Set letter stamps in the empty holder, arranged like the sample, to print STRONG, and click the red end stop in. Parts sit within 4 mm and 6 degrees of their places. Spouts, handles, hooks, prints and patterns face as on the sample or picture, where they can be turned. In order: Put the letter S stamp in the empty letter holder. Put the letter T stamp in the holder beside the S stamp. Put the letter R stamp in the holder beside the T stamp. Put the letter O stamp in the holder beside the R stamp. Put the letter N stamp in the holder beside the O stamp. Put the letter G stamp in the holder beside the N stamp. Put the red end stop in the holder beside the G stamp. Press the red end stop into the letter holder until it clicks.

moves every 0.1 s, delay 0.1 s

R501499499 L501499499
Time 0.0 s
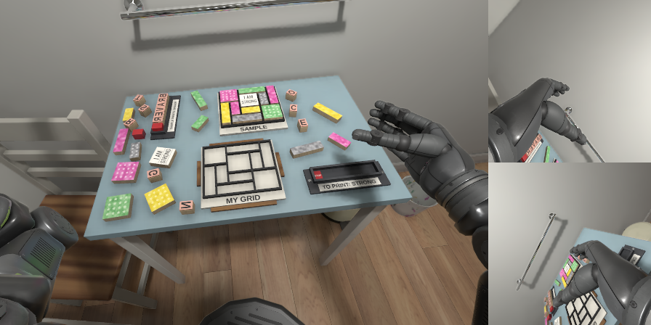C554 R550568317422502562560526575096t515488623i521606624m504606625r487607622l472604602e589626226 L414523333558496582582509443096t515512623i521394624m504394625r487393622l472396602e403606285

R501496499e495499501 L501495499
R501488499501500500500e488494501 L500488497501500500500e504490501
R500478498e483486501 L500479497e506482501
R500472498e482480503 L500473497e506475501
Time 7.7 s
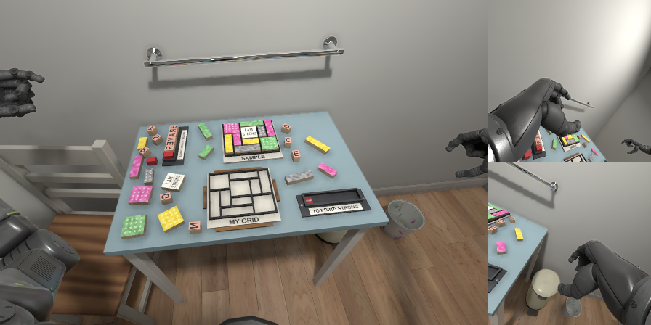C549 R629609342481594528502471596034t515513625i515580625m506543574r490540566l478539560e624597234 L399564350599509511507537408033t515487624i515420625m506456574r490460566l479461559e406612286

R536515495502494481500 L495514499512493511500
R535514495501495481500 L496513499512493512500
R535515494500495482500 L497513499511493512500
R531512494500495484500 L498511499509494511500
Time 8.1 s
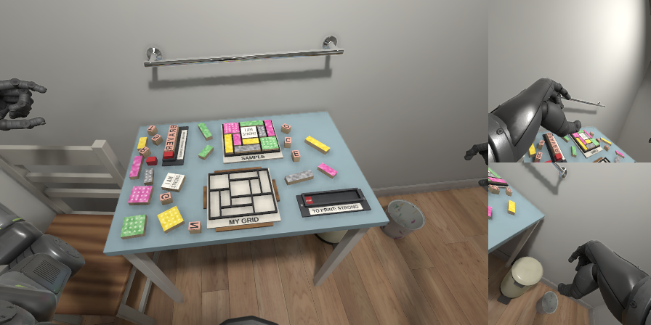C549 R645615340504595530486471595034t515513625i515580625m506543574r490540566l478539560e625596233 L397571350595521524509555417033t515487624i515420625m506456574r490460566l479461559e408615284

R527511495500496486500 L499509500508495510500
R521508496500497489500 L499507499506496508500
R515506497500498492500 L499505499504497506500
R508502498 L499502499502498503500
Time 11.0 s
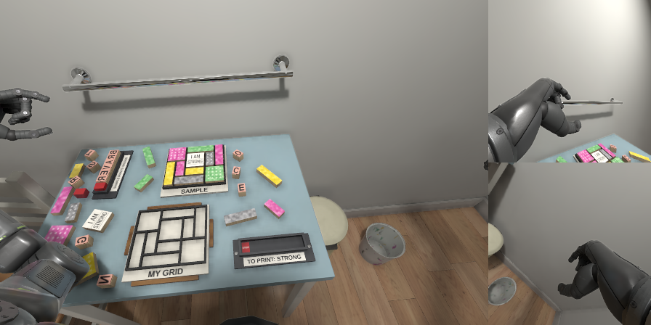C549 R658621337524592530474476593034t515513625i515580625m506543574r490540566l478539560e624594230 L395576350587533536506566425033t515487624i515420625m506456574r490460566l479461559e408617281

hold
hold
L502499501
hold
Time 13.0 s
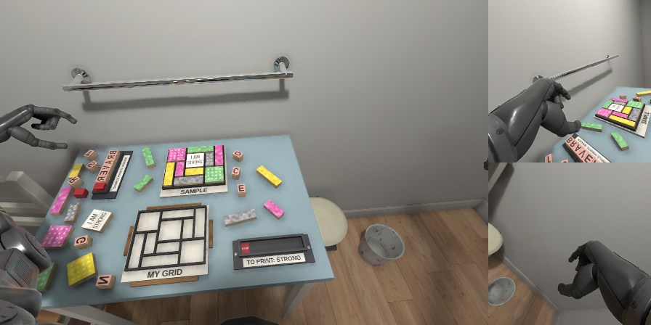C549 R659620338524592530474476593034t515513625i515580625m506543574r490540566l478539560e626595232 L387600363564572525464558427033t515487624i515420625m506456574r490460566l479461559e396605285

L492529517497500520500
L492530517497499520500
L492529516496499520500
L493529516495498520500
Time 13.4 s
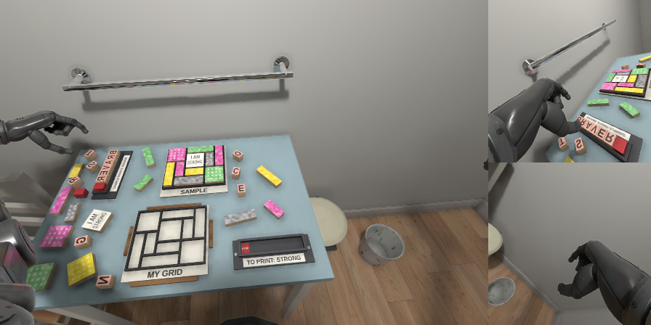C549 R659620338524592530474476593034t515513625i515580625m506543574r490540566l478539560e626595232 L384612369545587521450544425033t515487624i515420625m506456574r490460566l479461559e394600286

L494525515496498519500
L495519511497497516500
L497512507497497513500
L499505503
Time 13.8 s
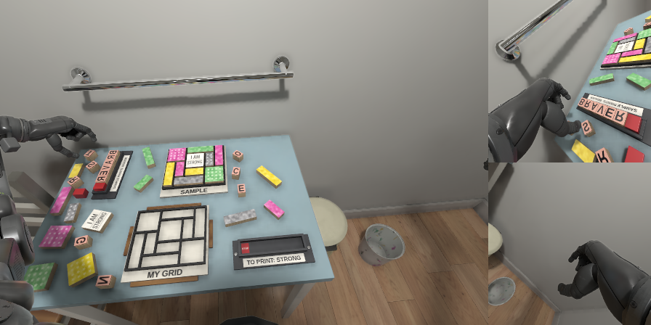C549 R659621337524592530474476593034t515513625i515580625m506543574r490540566l478539560e626595232 L379625376517597515443523421033t515487624i515420625m506456574r490460566l479461559e394599288

L500501500500500503500
L500499499
L500499499500500500500
hold
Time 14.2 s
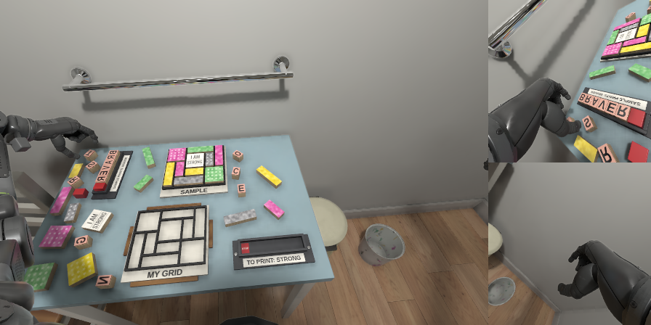C549 R659620338524592530474476593034t515513625i515580625m506543574r490540566l478539560e626595232 L379627377510598514442517420033t515487624i515420625m506456574r490460566l479461559e394599288

L500500499t500496500i500503500
L499506497498499501500t500495500i500504500
L498515496495498503500t501483498i501515498m500500498r500500498l500499499
L497522495494498504500t500498500i500503500m501500500r500500499l501500500
L497525495494498504500t500490499i501510499m500500499r500500499l500500499
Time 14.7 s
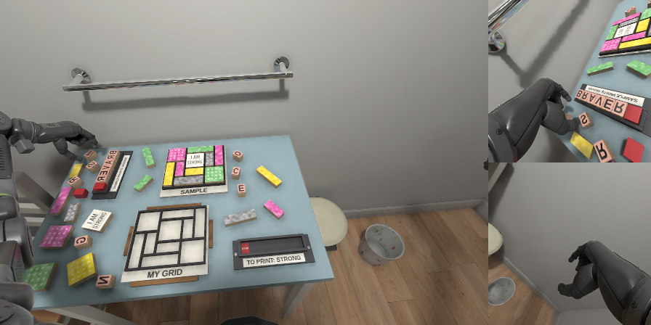C549 R659620338524592530474476593034t515513625i515580625m506543574r490540566l478539560e626595232 L378631376507599510443512419019t516477624i516429624m506456573r490460565l478461559e394600288

L497525495494499504500t499507501i499495501m500500501r500500501l500500501
L498522496495499504500l500500501
L499515498496499503500
L500510499497499502500
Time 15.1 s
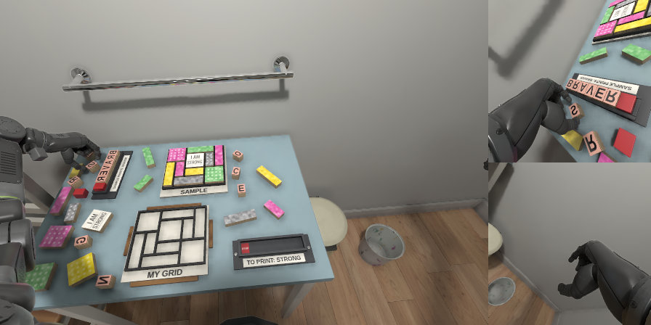C549 R659620338524592530474476593034t515513625i515580625m506543574r490540566l478539560e626595232 L376641374502600502444503417024t515481624i515426625m506456574r490460566l478461560e395601288

Li500499500
L501500499
hold
hold
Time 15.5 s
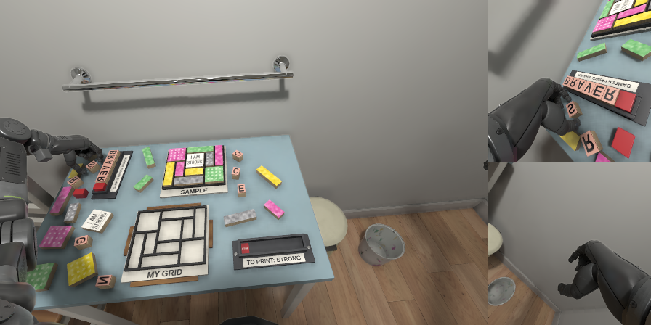C549 R659621338524592530474476593034t515513625i515580625m506543574r490540566l478539560e626595232 L376643374500600500445500417027t515482624i515424625m506456574r490460566l478461560e395601288

Lt500496500i500503500
Lt500491500i500508500
Lt500497500i500504500
Lt501494499i501506499m500500499r500500499l500500499
Lt500499500i500502500m500500501r501500500l501500500
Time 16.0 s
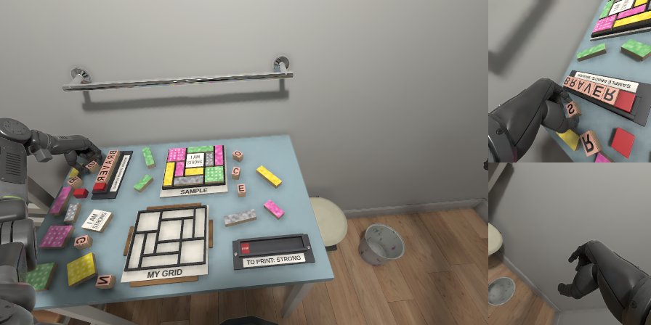C549 R659621338524592530474476593034t515513625i515580625m506543574r490540566l478539560e626595232 L377643374501600500445500417017t515476624i516431625m506456574r490460566l478461559e395601288

Lt500496500i499504500r501500500
Lm500500501
Lt500499500i500502500r499500500
Lt500494499i501506499m500500499r499500499l500500499
Lt501488497i502512497m500500497r499500497l500500498
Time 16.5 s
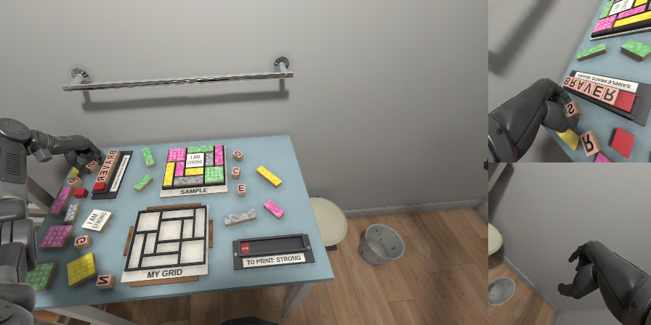C549 R659621338524592530474476593034t515513625i515580625m506543574r490540566l478539560e626595232 L377643374501600500445500417015t515475625i515432626m506457575r490460566l479461560e395601288

L500498499t501483495i502517495r500500497l500500497
L500493499m500500497r500500497
L500485499t501483495i502517495m500500497r500500497l501499497
L501475499i503517495m500500497r500500497
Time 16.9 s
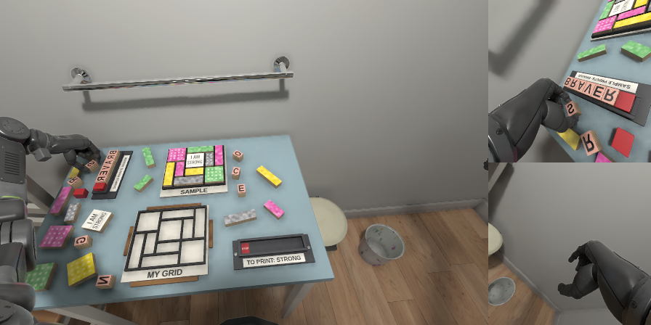C549 R659620337524592530474476593034t515513625i515580625m506543574r490540566l478539560e626595232 L377641374501600500445500417013t515473624i515433625m506457571r490460563l479461557e395601288

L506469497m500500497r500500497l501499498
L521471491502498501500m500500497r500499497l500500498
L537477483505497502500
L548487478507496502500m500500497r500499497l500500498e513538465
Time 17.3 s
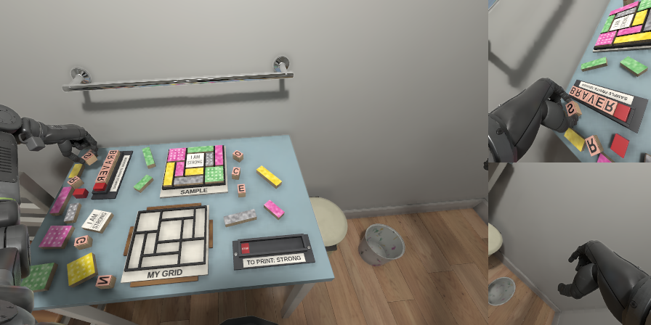C549 R659620337524592530474476593034t515513625i515580625m506543574r490540566l478539560e626595232 L382631372499600502446501416013t515473624i515433625m507456567r490460559l479460554e394601285

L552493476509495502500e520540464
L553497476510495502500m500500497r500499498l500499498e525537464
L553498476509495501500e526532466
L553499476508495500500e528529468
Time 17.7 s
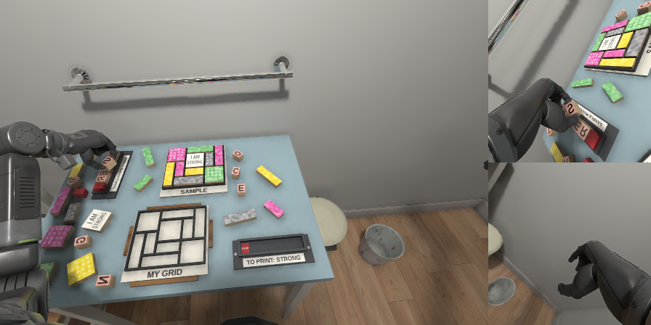C549 R659620338524592530474476593034t515513625i515580625m506543574r490540566l478539560e626595232 L403628363495599515452511413013t515473624i515433625m507456564r490459557l479459552e401617271

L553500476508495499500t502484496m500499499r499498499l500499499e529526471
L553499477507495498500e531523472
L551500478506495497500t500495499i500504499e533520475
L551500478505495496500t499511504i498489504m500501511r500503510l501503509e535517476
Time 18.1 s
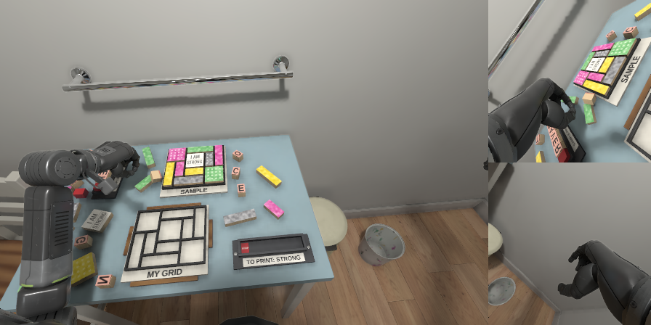C549 R659621338524592530474476593034t515513625i515580625m506543574r490540566l478539560e625595232 L424628353495597525459521411000t516459621i517447621m507456563r490457556l478458551e412627258

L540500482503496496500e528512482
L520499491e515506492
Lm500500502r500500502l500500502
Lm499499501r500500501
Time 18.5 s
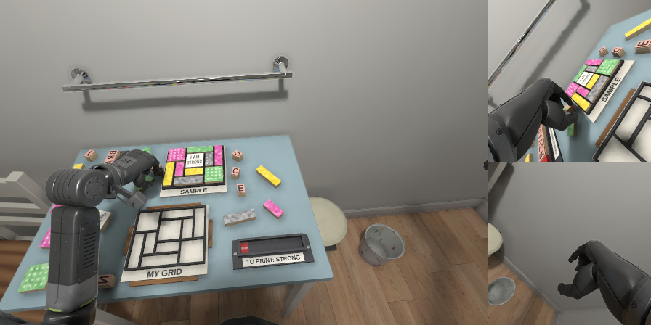C549 R659621338524592531474476593034t515513625i515580625m506543574r490540566l478539560e625595232 L437627348497596529464526410007t515469624i515437625m507457573r490460565l479461559e423633251

L499500503500500501500t500504500i499497500
L500500508500502504500t500509500i500491500
L501501514501504506500t500514500i500486500
L500501519501505507500t500514500i500486500
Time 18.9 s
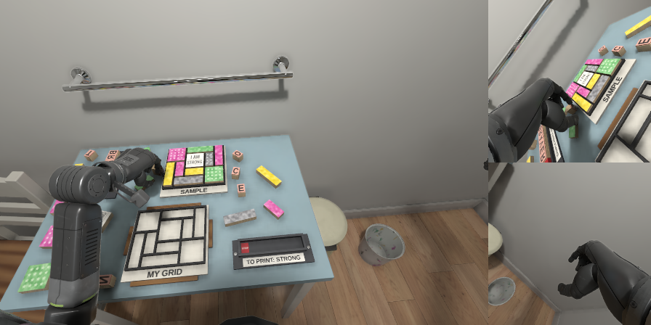C549 R659621338524592531474476593034t515513625i515580625m506543574r490540566l478539560e625595232 L438628350495596529462525411016t515475625i515431625m506456574r490460566l479461559e423632252

L500502521501506509500t500509500
L500503522500506513500
L501506519499504516500
L502508514499502518500
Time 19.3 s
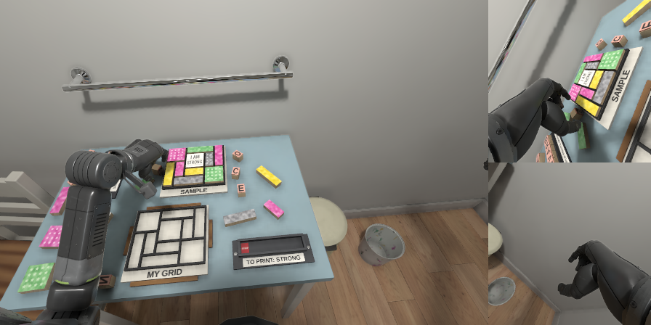C549 R659621338524592530474476593034t515513625i515580625m506543574r490540566l478539560e625595232 L437629358482594530451518415033t515486625i515420625m506456574r490460566l479461559e420630260

L502507508500501515500
L501504503500501509500
hold
hold
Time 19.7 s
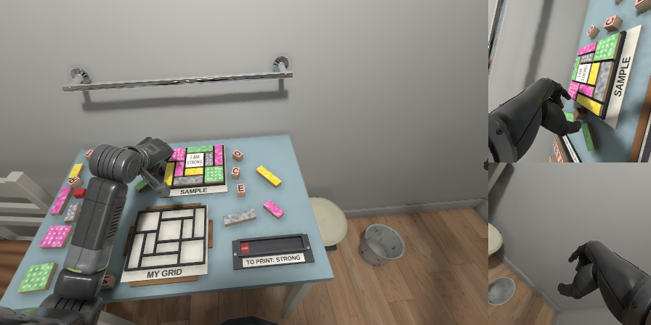C549 R659621338524592530474476593034t515513625i515580625m506543574r490540566l478539560e625595232 L438631361467589530448509415034t515487625i515420625m506456574r490460566l479461559e419629265

hold
hold
hold
L499500500
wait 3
L499493500501499500500
L499485502
L498476507501498501500
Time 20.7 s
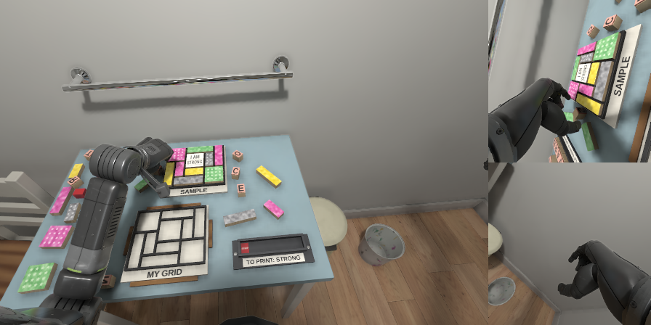C549 R659621338524592530474476593034t515513625i515580625m506543574r490540566l478539560e625595232 L438631361467589530448509415034t515487625i515420625m506456574r490460566l479461559e419629265

L497470513502498501500
L495466523502498501500
L493466530501498502500
L491479527501497504500e504487530
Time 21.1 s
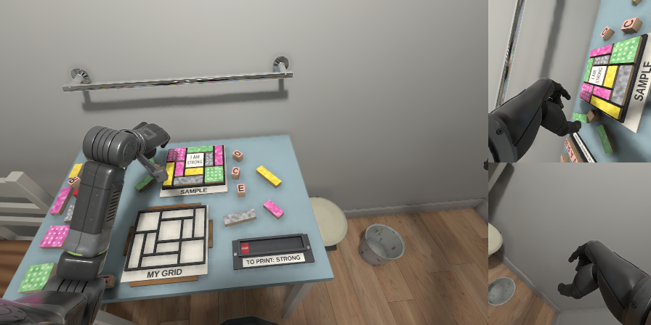C549 R659621338524592530474476593034t515513625i515580625m506543574r490540566l478539560e625595232 L437620367465588532450511414034t515487625i515420625m506456574r490460566l479461559e418625275

L490499516502496505500
L494522498502496507500
L498537484501495510500
L501540482501494513500
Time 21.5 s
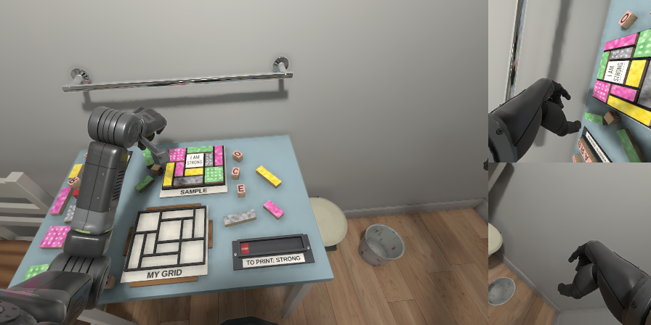C549 R659621338524592530474476593034t515513625i515580625m506543574r490540566l478539560e625595232 L433618374457585531454509412034t515487625i515420625m506456574r490460566l479461559e419623280

L502536488501494514500
L502526495501495513500
L501518498501496511500
L500508499501497507500
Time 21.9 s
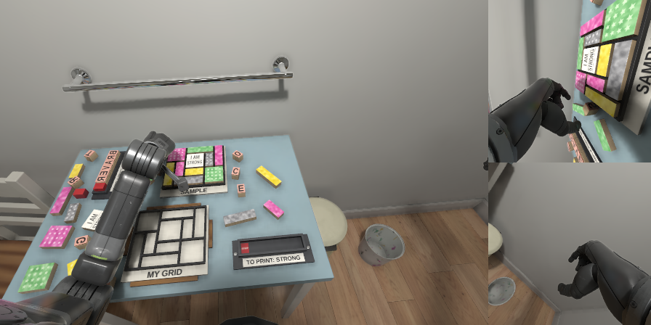C549 R659621338524592530474476593034t515513625i515580625m506543574r490540566l478539560e625595232 L433632369440575528460502408034t515487625i515420625m506456574r490460566l479461559e422628271

hold
hold
hold
hold
hold
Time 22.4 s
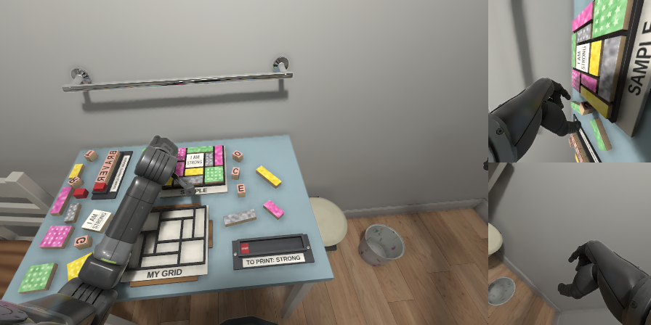C549 R659621338524592530474476593034t515513625i515580625m506543574r490540566l478539560e625595232 L433634369434571527462500407034t515487625i515420625m506456574r490460566l479461559e423629270

hold
L499499500
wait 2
L498506500t500496500i500503500
L497513501500499500500t500494500i500505500
L496517501500498500500t500494500
L497516501500498500500t500495500i500505500
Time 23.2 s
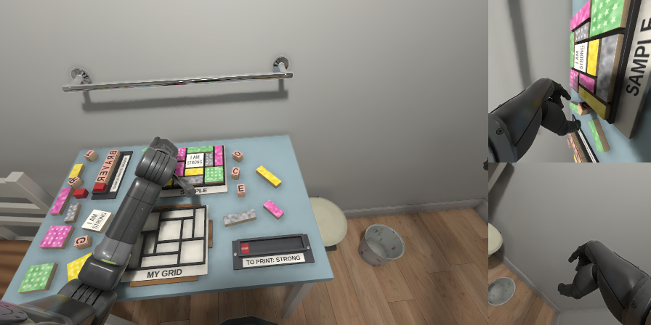C549 R659621338524592530474476593034t515513625i515580625m506543574r490540566l478539560e625595232 L433637369434571526463500407030t515484625i515422625m506456574r490460566l479461559e423629269

L498512500t500500499i500502500
L499508499500499499500t500495499i500505499r500499499
L499504499t500498500i500502500r500499500
Lt500497500i500503500
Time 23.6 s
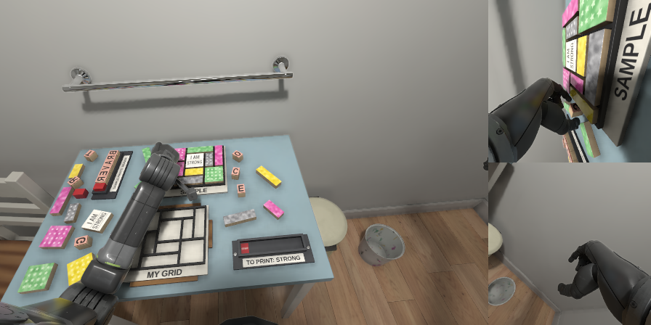C549 R659621338524592530474476593034t515513625i515580625m506543574r490540566l478539560e625595232 L432642369434571525465500406024t515480624i515426625m506456574r490460566l479461559e424630268

Lt501491499i501509499m501500497r500500498l500499498
Lt500499500i500501500m501500500r500500501l500500501
Lt500499500i499500500m500500501r500500501
Lt499497501i499503501
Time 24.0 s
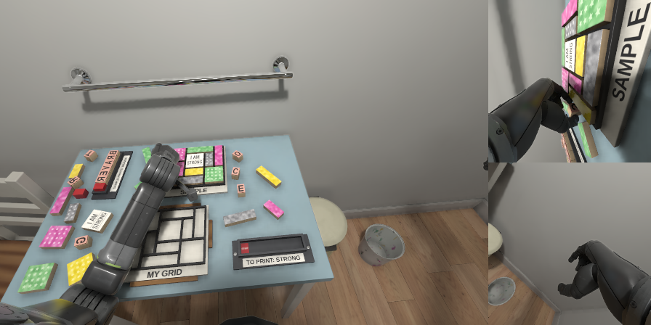C549 R659621338524592530474476593034t515513625i515580625m506543574r490540566l478539560e625595232 L432643369434571525465500406014t516473624i516432625m506456572r490460565l478461558e424630268

Lt500492500i500510500
Lt500496499i500504499r500500499l501500499
Lt501489497i502511497m500500497r500500497l501500498
L499499500t501483495i502515495l501500497
